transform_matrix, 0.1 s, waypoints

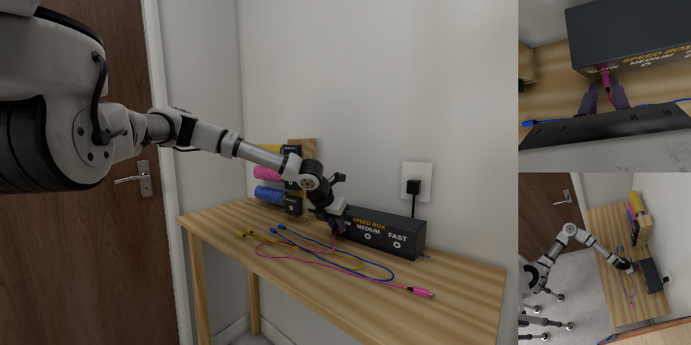R 867 -85 56, 58 -12 -80, -18 -98 2, 26. Base. Camera 190 -326 345, 77 62 -16, 62 -78 -4
matrix: 0.793 -0.176 0.583 0.867 -0.130 -0.984 -0.120 -0.085 0.595 0.019 -0.803 0.056; gripper: 0.026
base: 0.000 0.000 0.000

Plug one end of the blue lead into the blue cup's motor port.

matrix: 0.803 0.096 0.588 0.849 0.087 -0.995 0.044 -0.044 0.589 0.016 -0.808 0.078
base: 0.000 -0.001 0.000
